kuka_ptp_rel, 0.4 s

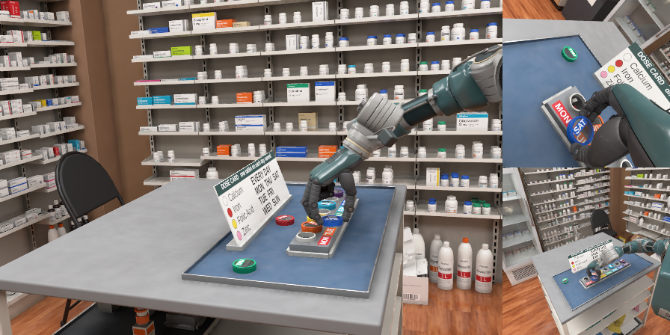R joints 54 44 -64 131 33 -97 72, 461 -78 64, 0 -2 -100, 100 -2 0, 38, tips 15 18 124, 23 71 126, 6 72 125, -10 40 60, -21 40 55. Torso joints 705. Base. Camera 701 883 379, -9 -97 -21, -99 10 -5

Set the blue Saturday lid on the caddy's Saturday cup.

PTP_REL {A1 -3.22, A2 19.20, A3 4.17, A4 5.73, A5 6.30, A6 12.09, A7 -3.99}
GRIP(23.3)
SET_ring({ring_x 0.2, ring_y 1.2, ring_z -2.9})
SET_little({little_x -0.9, little_y 0.3, little_z -2.4})
